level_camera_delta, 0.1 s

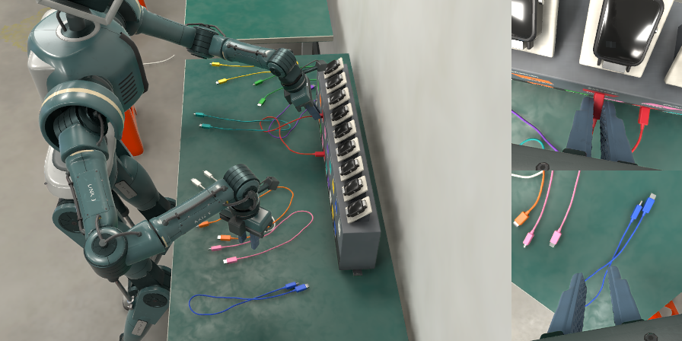R -46 1248 980, 4 100 6, 84 0 -54, 24. L 140 1306 1480, 47 88 2, 3 0 -100, 9. Base. Camera 1427, -2 72 69, 100 2 0

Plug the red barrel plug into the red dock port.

R503502500500500501500 L515501501500500496491 B500500500
